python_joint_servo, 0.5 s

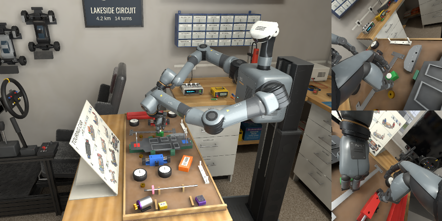R joints 85 80 -95 119 59 -45 62, 605 -191 134, 0 0 -100, 98 22 0, 29, tips 17 15 123, 26 77 124, 6 44 75, -13 41 67. L joints 65 16 -50 66 93 -83 -66, 569 -83 53, 0 0 -100, 47 88 0, 34, tips 17 -22 123, 26 -72 124, 6 -72 124, -13 -40 67. Torso joints 658. Base. Camera 670 1166 737, -10 -91 -41, -99 10 1
right.servo_j([1.489, 1.393, -1.654, 2.080, 1.033, -0.789, 1.078])
right.gripper.move(0.029)
right.move_thumb(0.017, 0.015, 0.123)
right.move_index(0.026, 0.077, 0.124)
right.move_middle(0.006, 0.044, 0.075)
right.move_ring(-0.013, 0.041, 0.067)
left.servo_j([1.141, 0.286, -0.866, 1.144, 1.620, -1.447, -1.149])
left.gripper.move(0.034)
left.move_thumb(0.017, -0.022, 0.123)
left.move_index(0.026, -0.072, 0.124)
left.move_middle(0.006, -0.072, 0.124)
left.move_ring(-0.013, -0.040, 0.067)
torso.move(0.658)
base.move(0.000, 0.000, 0.000)

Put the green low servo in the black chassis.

right.move_thumb(0.017, 0.014, 0.123)
right.move_middle(0.006, 0.043, 0.075)
left.servo_j([1.122, 0.267, -0.876, 1.112, 1.604, -1.424, -1.178])
left.move_thumb(0.017, -0.023, 0.123)
left.move_index(0.026, -0.071, 0.124)
left.move_middle(0.006, -0.071, 0.124)
left.move_ring(-0.014, -0.040, 0.067)
